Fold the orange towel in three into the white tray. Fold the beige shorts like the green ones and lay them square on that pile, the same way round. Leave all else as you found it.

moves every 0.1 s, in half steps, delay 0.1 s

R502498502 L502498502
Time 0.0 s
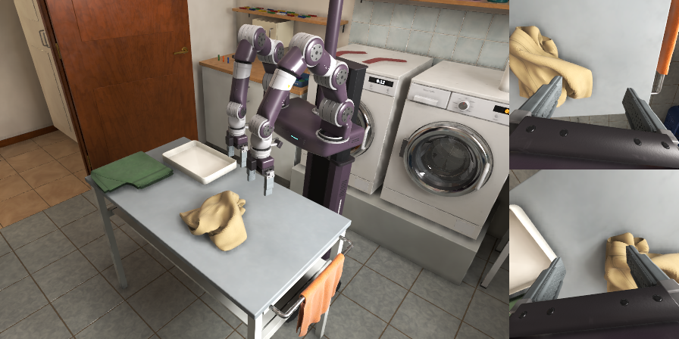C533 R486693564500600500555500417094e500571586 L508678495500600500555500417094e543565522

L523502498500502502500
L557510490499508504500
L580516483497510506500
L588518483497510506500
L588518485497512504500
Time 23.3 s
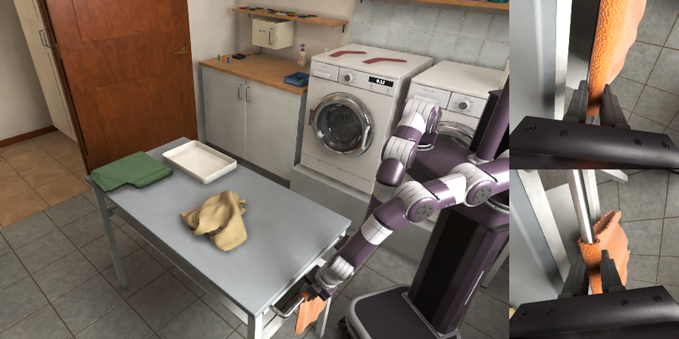C533 R580747472468590529567543440022e615631477 L549747437468591528568542440022e611641430

hold
R504494499 L502492502
R504490499 L504488501
R507488497 L506484499
R507484495 L507482497500500500497
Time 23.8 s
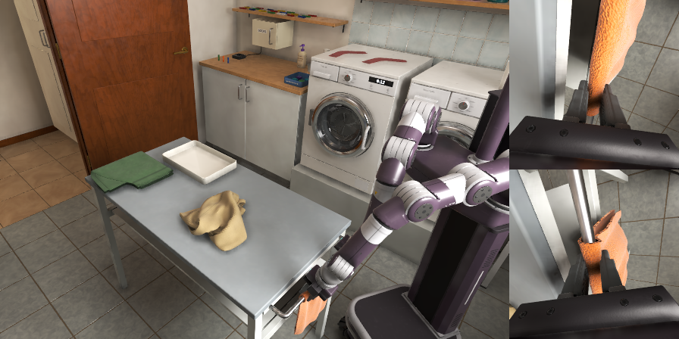C533 R581746472468590529568543440022e615630477 L549746437469591528568542440022e611640430

R509482495 L507482497
R507484497 L504482499
R507486497498500500497 L504482499
R507486497 L504482499
R507488497500500500497 L506486499500500502497
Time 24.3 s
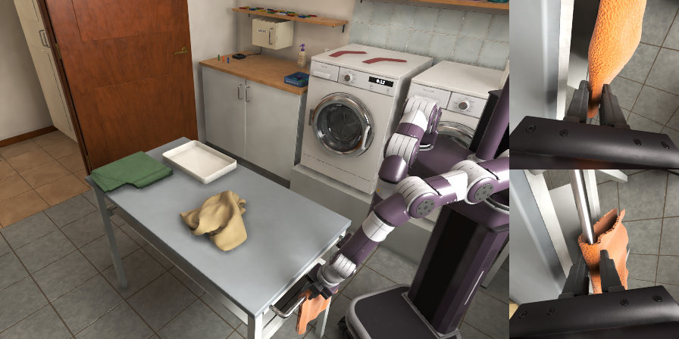C533 R582743471468591528568542440020e616627477 L550743436469591528568542440021e610636430

R504490499500500500497 L506488499500500500497
R504488499500500500497 L506490499500500500497
R504488499500500500497 L506488499500500500497
R504492499 L506492499500500500497
R502496500500500500497
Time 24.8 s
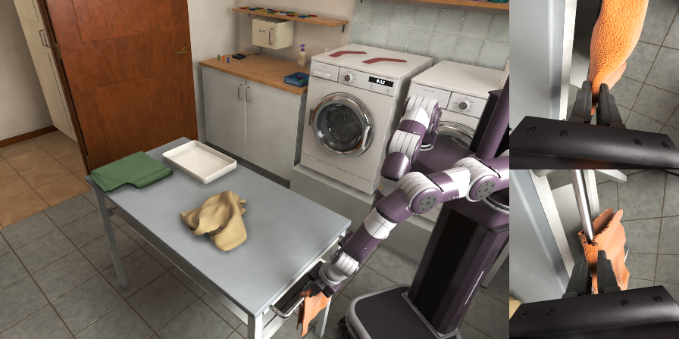C533 R583740470468591528568542440014e617625476 L551740435468591528568542440014e610632429

L502498502500500500497
R502498502500500500497 L502498502
L502498502500500500497
hold
hold
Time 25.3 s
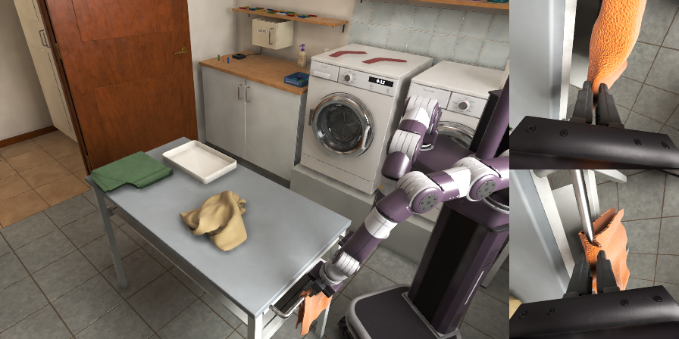C533 R583740470468591528568543440013e617624476 L551740435468591528568542440012e610632429

R502498502
hold
hold
hold
hold
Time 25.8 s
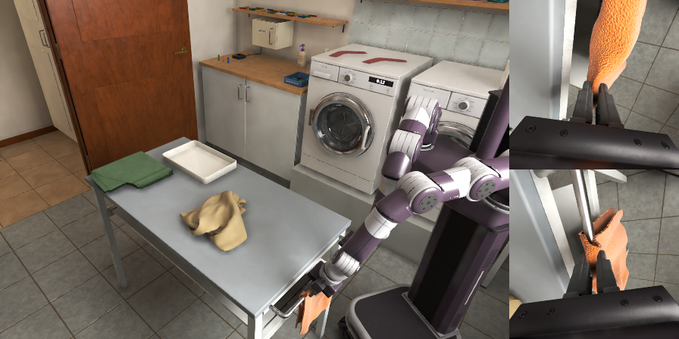C533 R583740470468591528568543440013e617624476 L551740435468591528568542440012e610632429

hold
hold
R511500494502500502500 L511500496502500502500
R519500487505500507500 L520502487505500505500
R521502485507500507500 L523504484507500507500
R521506485507500507500 L521506483507500509500
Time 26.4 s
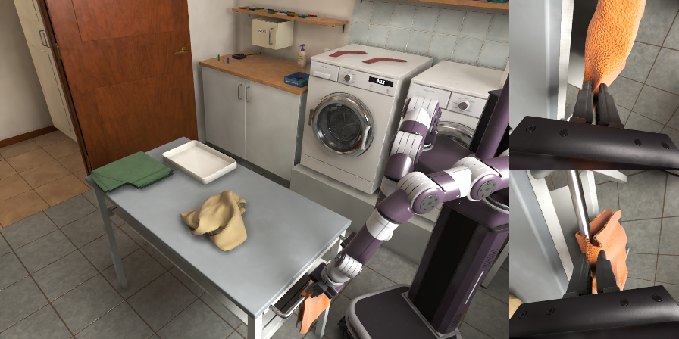C533 R585740468466589530567545441013e619625475 L552741434467590530567544441012e611632427

R519510487507500507500 L519508487507500507500
R516510491507500509500 L518508489507500507500
R514510490505500509500 L518512491507500507500
R514512490505500507500 L516514491507500509500
R514516492507500507500 L514516492507500509500
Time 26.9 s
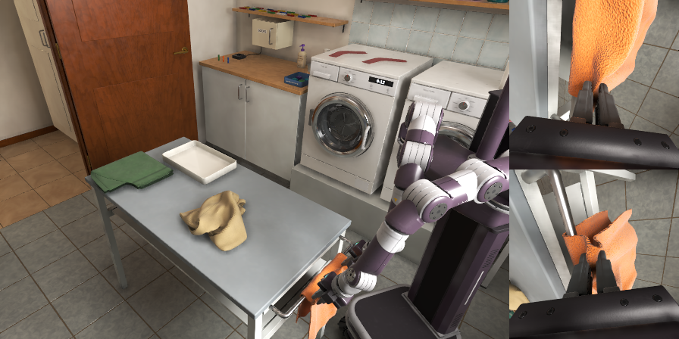C533 R589743464460584536563554444013e626633470 L557744429460584536563554444012e614635420

R512520492507498509500 L512518492507500509500
R509522495507500509500 L509518495507500507497
R507522497505500507500 L509520497507500507500
R504522501503500505500 L504522501
R502524502 L504526503
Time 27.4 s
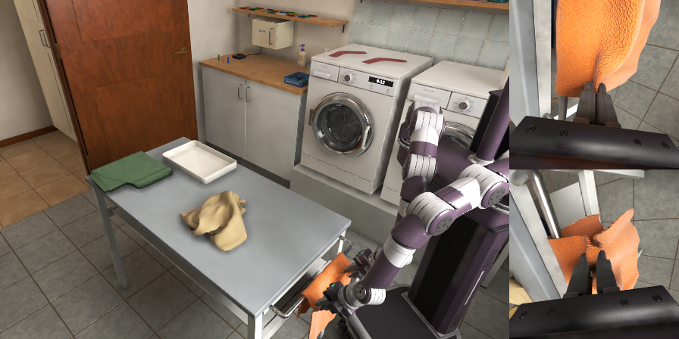C533 R591748462455579541559561447013e630642469 L559748427455579541559561447007e616641417

R499526504 L499524504
R499524504 L497522504
R499514504 L499514504
hold
hold
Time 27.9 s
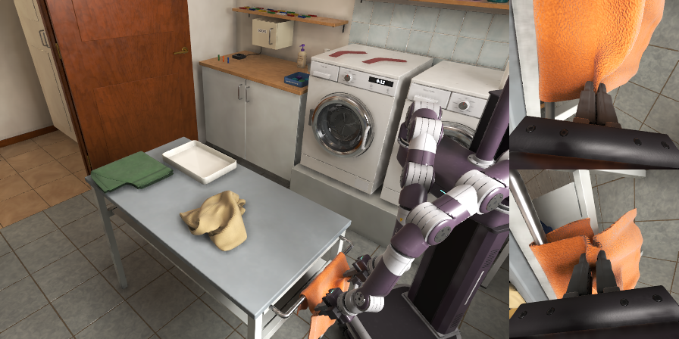C533 R591754463454579541559562448013e631649470 L559755428455579541559561448007e618649418

hold
hold
hold
hold
hold
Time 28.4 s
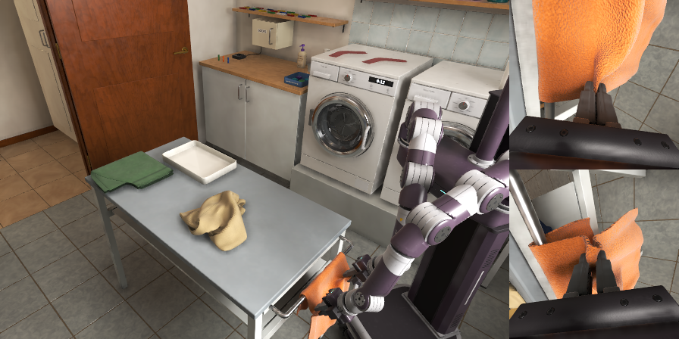C533 R591754463454579541559561447013e631648470 L559755428454579541559561448007e618649418

hold
hold
hold
hold
hold
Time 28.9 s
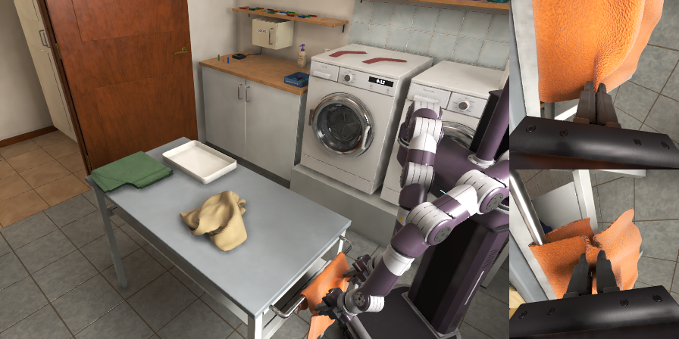C533 R591754463454579541559561447013e631648470 L559755428454579541559561448007e618649418

hold
hold
hold
hold
hold
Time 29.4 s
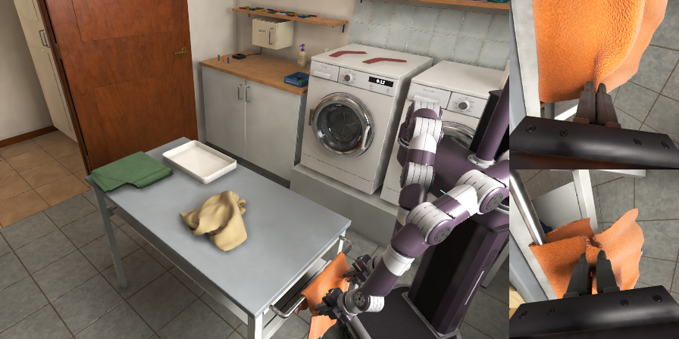C533 R591754463454579541559561447013e631648470 L559755428454579541559561448007e618649418

hold
hold
hold
hold
hold
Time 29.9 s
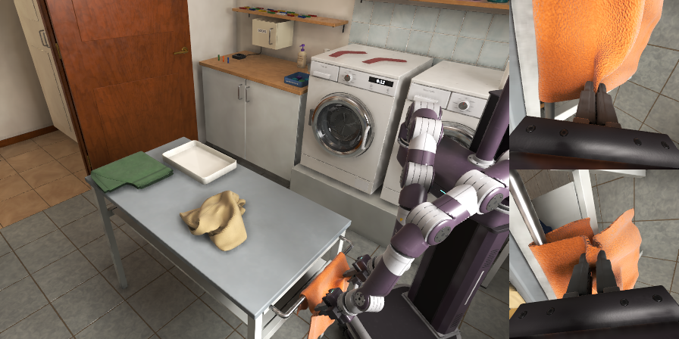C533 R591754463454579541559561447013e631648470 L559755428454579541559561448007e618649418

hold
hold
R502498502500500500532
hold
hold
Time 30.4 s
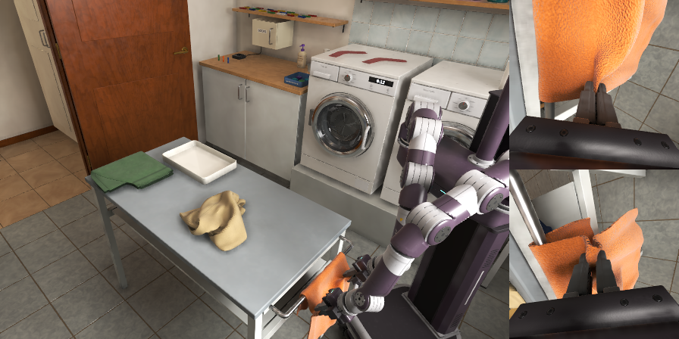C533 R591754463454579541559561448021e631648470 L559755428454579541559561448007e618649418

hold
hold
hold
hold
hold
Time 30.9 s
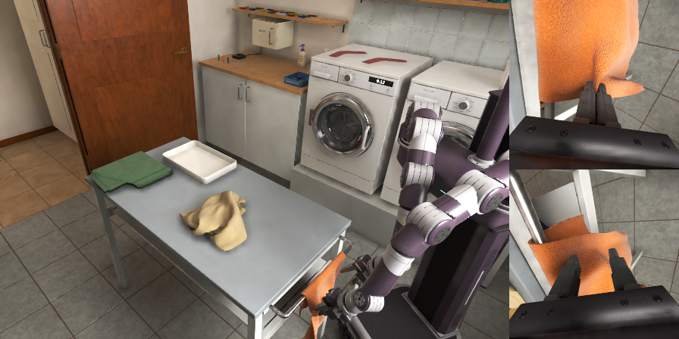C533 R591754463454579541559561448045e631648470 L559755428454579541559561448007e618649418

hold
R502480498497500495500
R507460495492500490500
R507452495490500488500
R504454501490500488500
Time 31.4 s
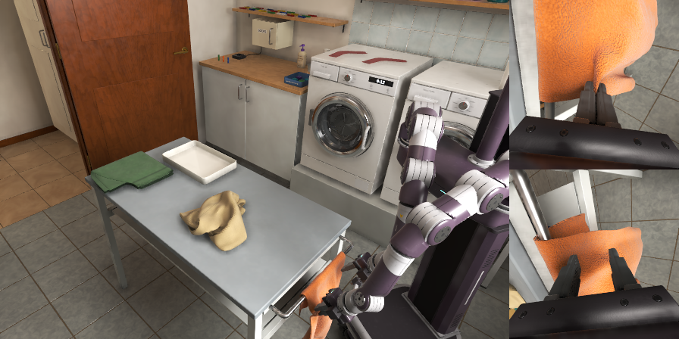C533 R592751462457581538561558446045e630643470 L559755428454579541559561448007e618649418

R495454507490500488500
R487458516490502488500
R478466523490502488500
R473476526492500488500
R468488531495500493500
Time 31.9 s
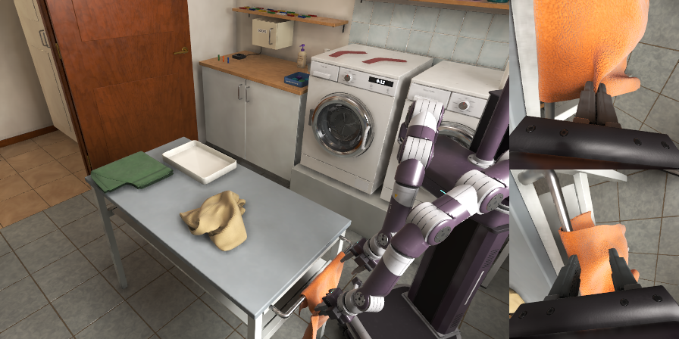C533 R590740464465589530566546441045e624626472 L559755428454579541559561448007e618649418

R468496531
R480500523
hold
R500498502500500500500
hold
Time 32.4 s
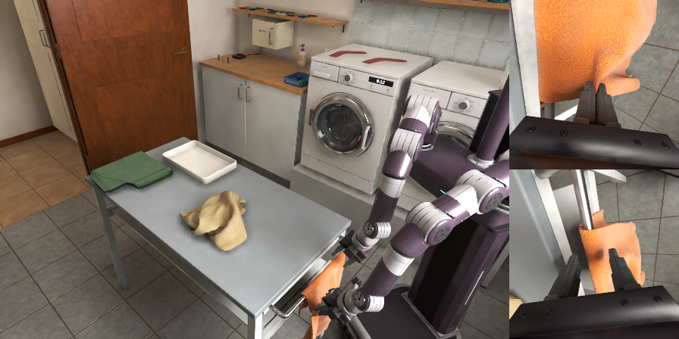C533 R583739470468591528568542440045e618623477 L559755428454579541559561448007e618649418

hold
hold
hold
hold
hold
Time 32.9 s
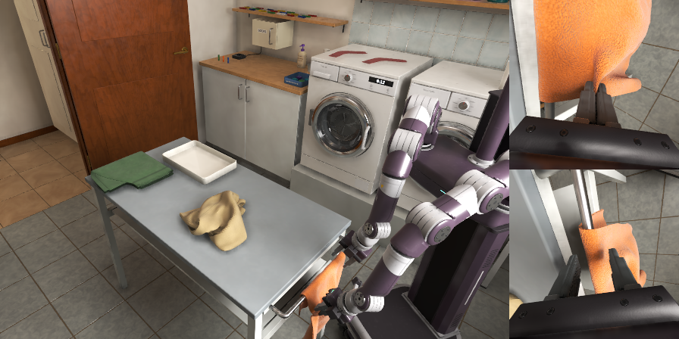C533 R583739470468591528568542440045e617623477 L559755428454579541559561448007e618649418

hold
hold
hold
hold
hold
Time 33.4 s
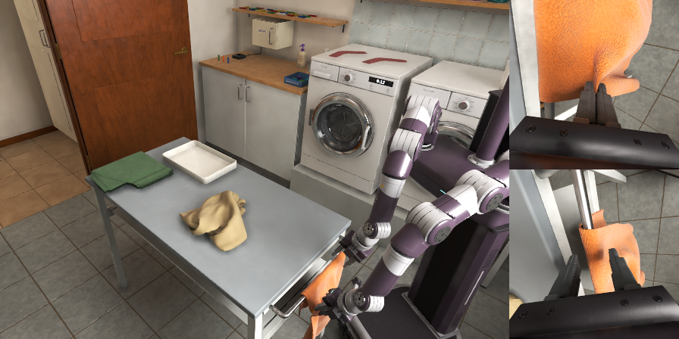C533 R583739470468591528568542440045e617623476 L559755428454579541559561448007e618649418

hold
hold
hold
hold
hold
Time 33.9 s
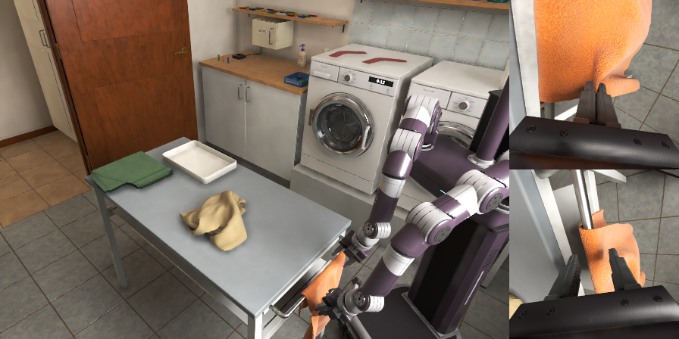C533 R583739470468591528568542440045e617623476 L559755428454579541559561448007e618649418

hold
hold
hold
hold
hold
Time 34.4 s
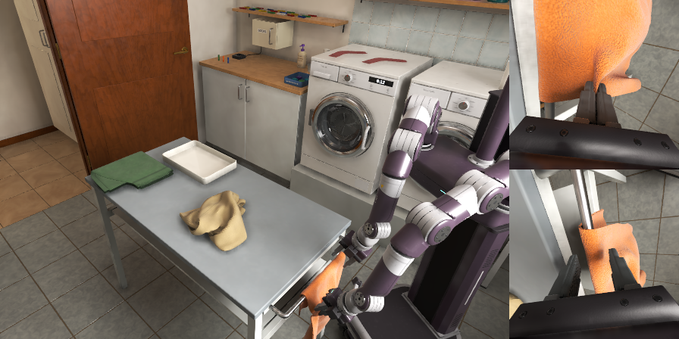C533 R583739470468591528568542440045e617623476 L559755428454579541559561448007e618649418

hold
hold
hold
hold
hold
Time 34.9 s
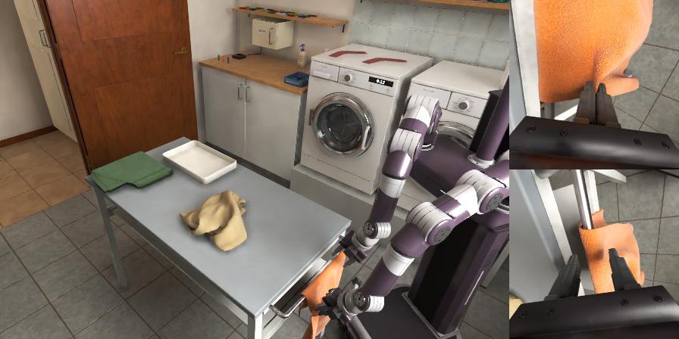C533 R583739470468591528568542440045e617623476 L559755428454579541559561448007e618649418

hold
hold
hold
hold
hold
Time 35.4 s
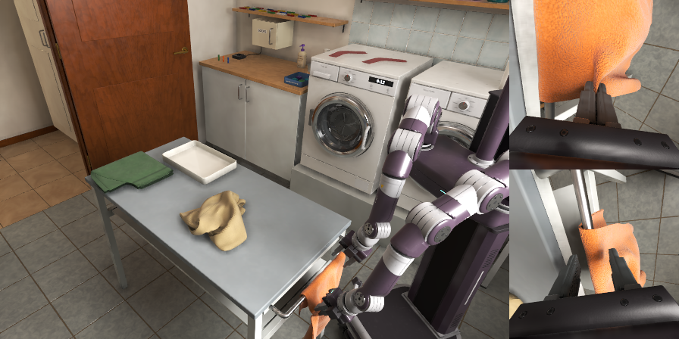C533 R583739470468591528568542440045e617623476 L559755428454579541559561448007e618649418

hold
hold
hold
R498512510
R497528518
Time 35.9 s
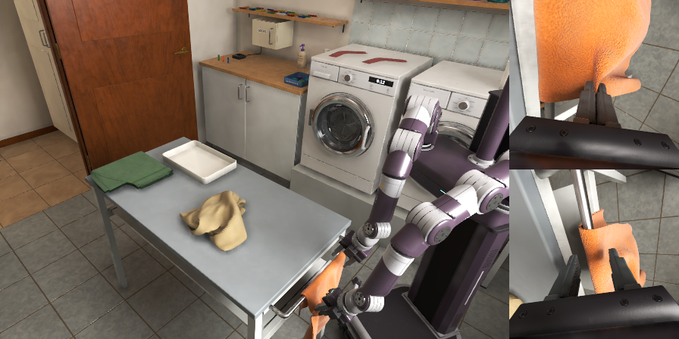C533 R583739470468591528568542440045e617623476 L559755428454579541559561448007e618649418

R496536522
R497532520
R498520514
hold
hold
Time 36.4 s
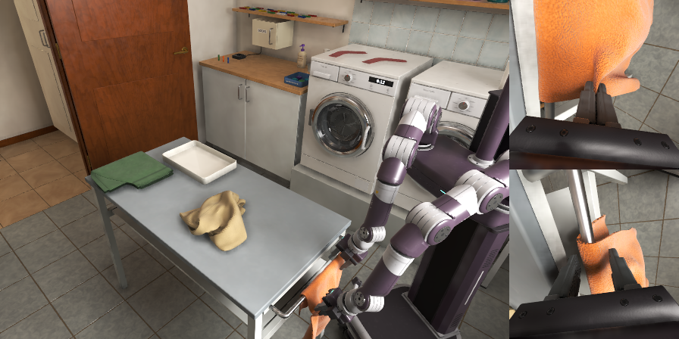C533 R582747473468591528568542440045e616630478 L559755428454579541559561448007e618649418

hold
hold
hold
hold
R502500502500500500497
hold
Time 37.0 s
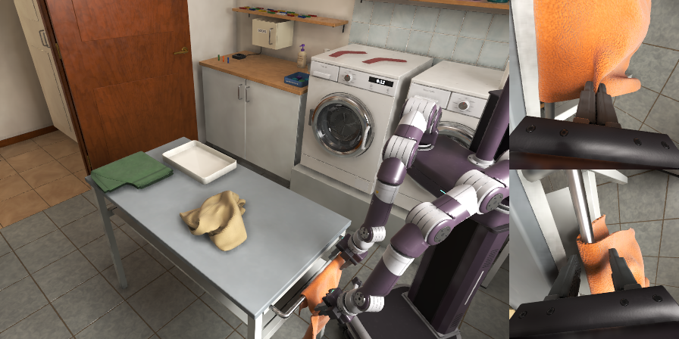C533 R582747473468591528568542440044e616630478 L559755428454579541559561448007e618649418

R502498502500500500497
hold
R502498502500500500497
hold
R502498502500500500497
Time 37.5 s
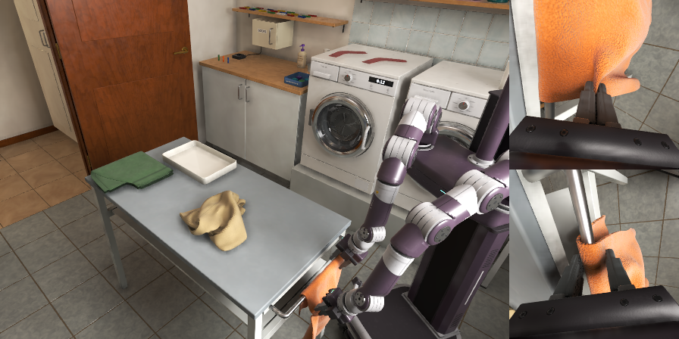C533 R582747474469591528568542440036e616630478 L559755428454579541559561448007e618649418

hold
R500498502500500500497
hold
R502498502498500500497
hold
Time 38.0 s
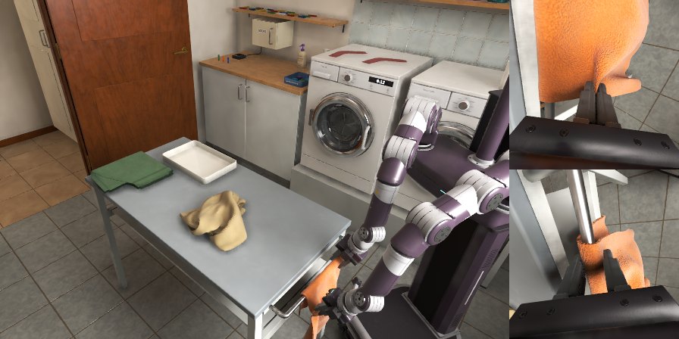C533 R582747474469591528568542440027e616630478 L559755428454579541559561448007e618649418

R502498502500500500497
hold
R502500502500500502497
hold
R502498500500500500497
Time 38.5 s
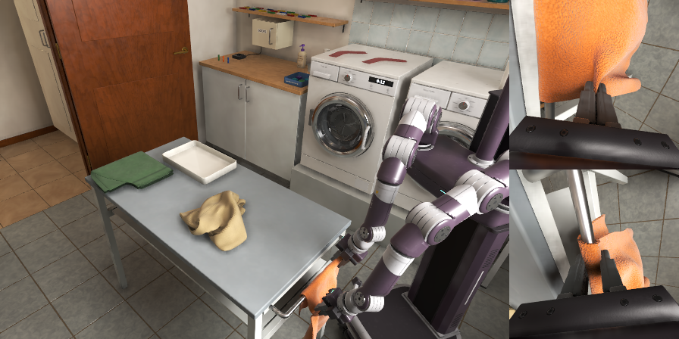C533 R582747474468591528568543440023e616630478 L559755428454579541559561448007e618649418

hold
R502500500500500500497
hold
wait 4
L502498500500500500539
hold
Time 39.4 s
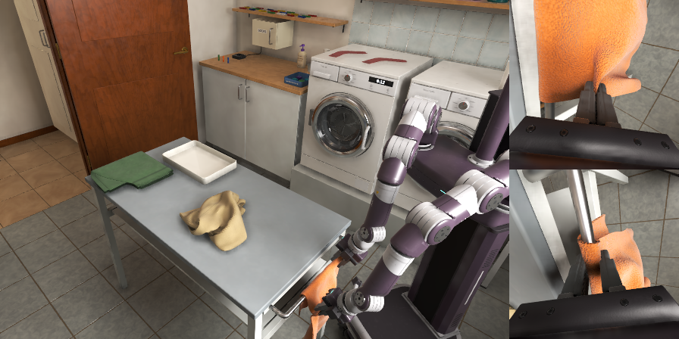C533 R582747474468590528568543440022e616630478 L559755428454579541559561448007e618649418

hold
hold
hold
hold
hold
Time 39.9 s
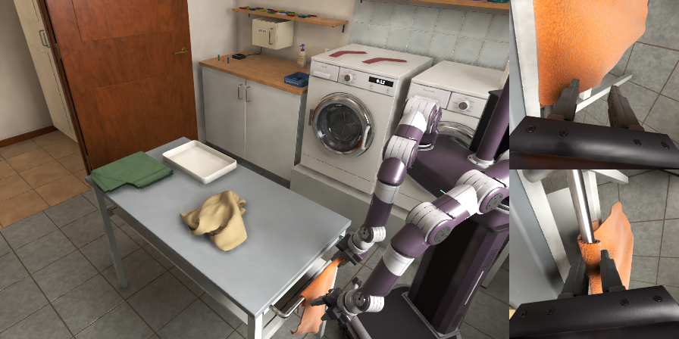C533 R582747474468590528568543440022e616630478 L559755428454579541559561448046e618649418

hold
hold
L504478499496500497500
L509458497491500492500
L507448497490500488500
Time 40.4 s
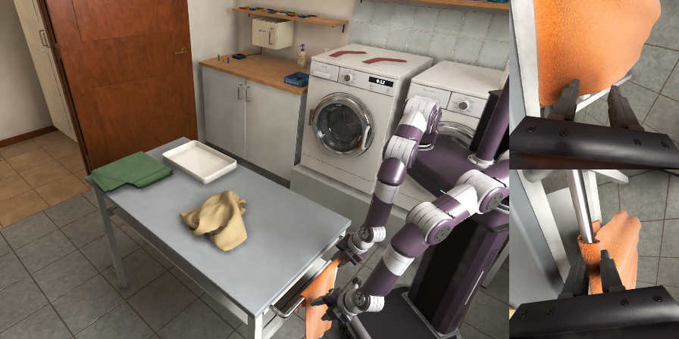C533 R582747474468590529568543440022e616630478 L559754428455580541559561447046e617647417

L506454503490500486500
L497454508488500486500
L489456514488500488500
L480464523490500488500
L475476528490500488500
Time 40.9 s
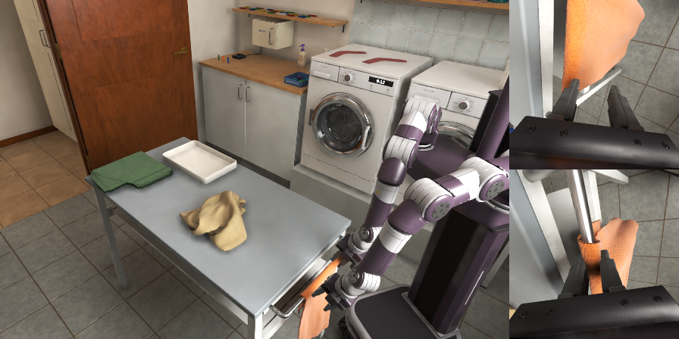C533 R582747474468590529568543440022e616630478 L559742428463587532565549442046e613631421

L470488531
L472496532
L482498521
hold
hold
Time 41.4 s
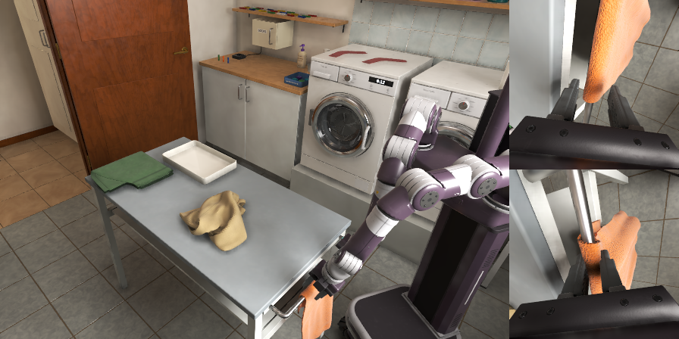C533 R582747474468590528568543440022e616630478 L552739435468591528568542440046e610630429

hold
hold
hold
hold
hold
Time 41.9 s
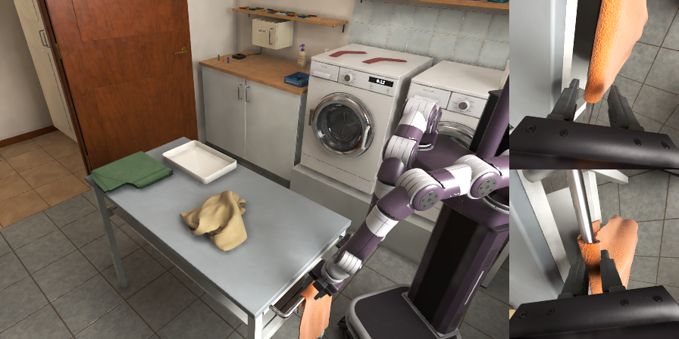C533 R582747474468590528568543440022e616630478 L552739435468590528568543440046e610630429

hold
hold
hold
hold
hold
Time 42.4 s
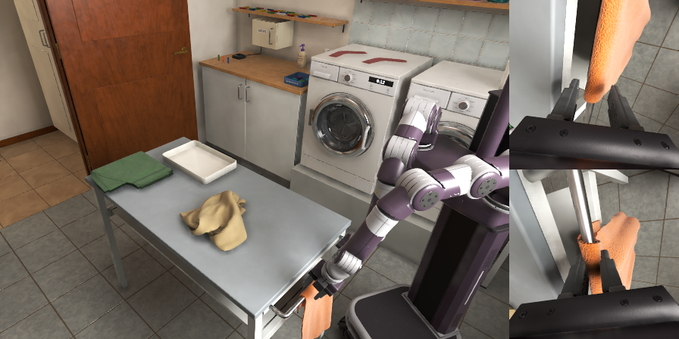C533 R582747474468590528568543440022e616630478 L552739435468590528568543440046e610630429

hold
hold
hold
hold
hold
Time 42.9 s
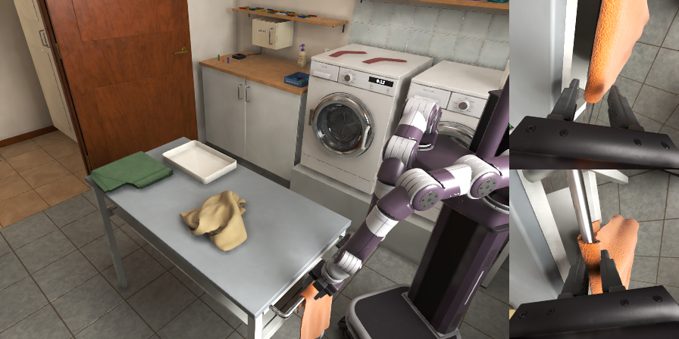C533 R582747474468590528568543440022e616630478 L552739435468590528568543440046e610630429

hold
hold
hold
hold
hold
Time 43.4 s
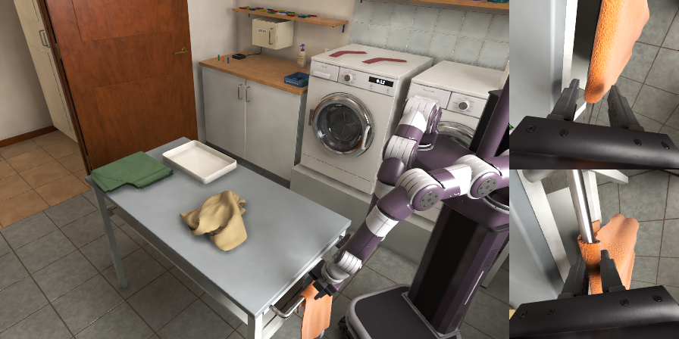C533 R582747474468590528568543440022e616630478 L552739435468590528568543440046e610630429

hold
hold
hold
hold
hold
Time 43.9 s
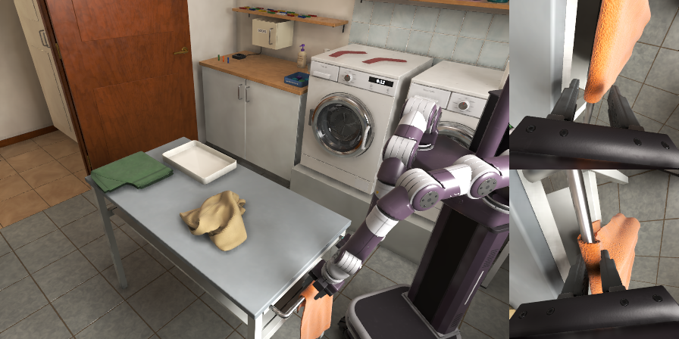C533 R582747474468590528568543440022e616630478 L552739435468590528568543440046e610630429

hold
hold
hold
hold
hold
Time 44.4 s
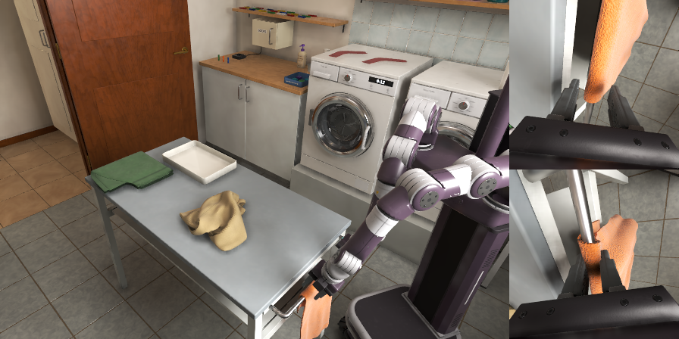C533 R582747474468590528568543440022e616630478 L552739435468590528568543440046e610630429

hold
hold
hold
hold
hold
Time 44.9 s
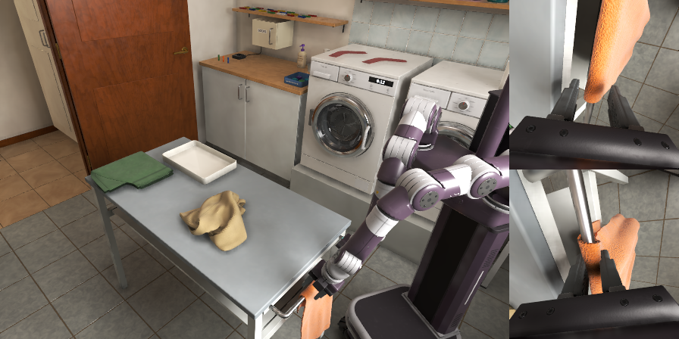C533 R582747474468590528568543440022e616630478 L552739435468590528568543440046e610630429

hold
hold
hold
hold
hold
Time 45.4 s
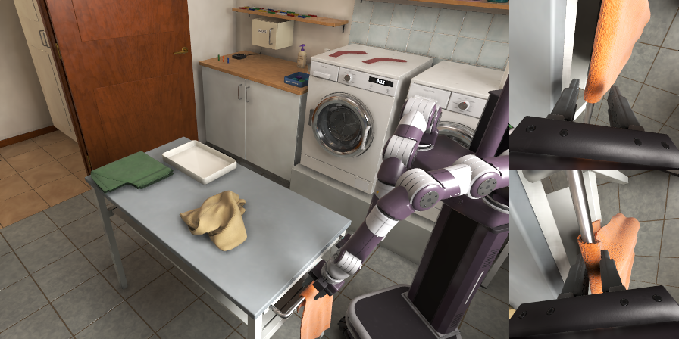C533 R582747474468590528568543440022e616630478 L552739435468590528568543440046e610630429

hold
hold
hold
hold
L497514506
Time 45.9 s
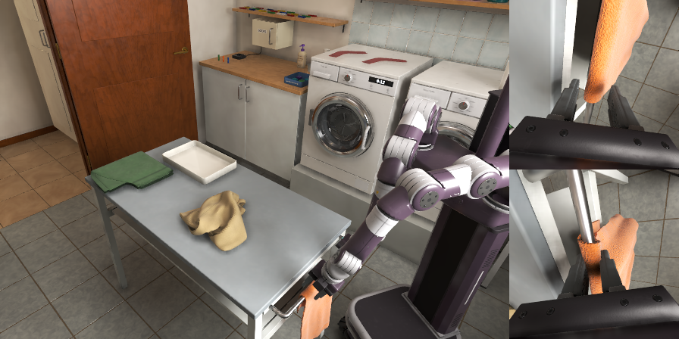C533 R582747474468590528568543440022e616630478 L552739435468590528568543440046e610630429

L490528508
L488536510
L488532510
L493520507500500500500
hold
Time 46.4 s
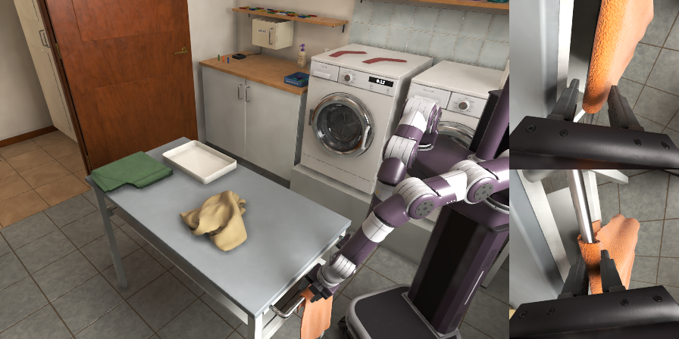C533 R582747474468590528568543440022e616630478 L549746437468591528568542440046e611639430

hold
L502498500
hold
hold
hold
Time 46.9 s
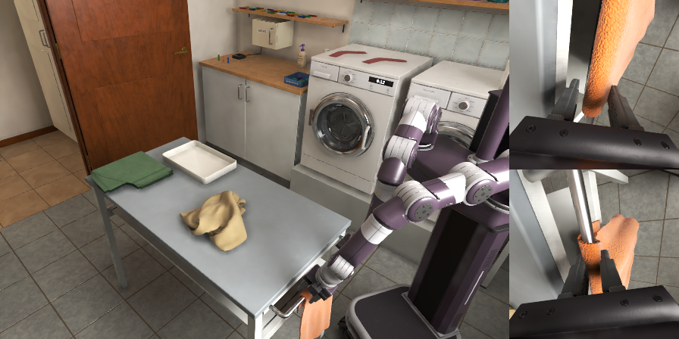C533 R582747474468590528568543440022e616630478 L549747437468591528568542440046e611641431

L502498500500500500497
hold
L502498500500500500497
hold
L504498503500500500497
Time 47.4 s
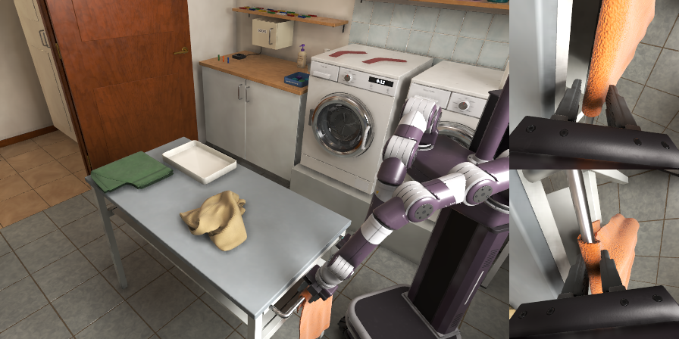C533 R582747474468590528568543440022e616630478 L549747437468591528568542440040e611641431

hold
L502498502498500500497
hold
L502496500500500500497
hold
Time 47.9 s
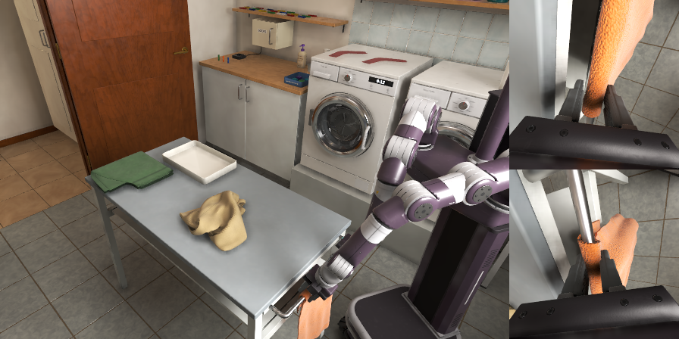C533 R582747474468590528568543440022e616630478 L549747438469591528568542440031e611641431

L502498500500500502497
hold
L502498500500500500497
hold
L502498502500500500497
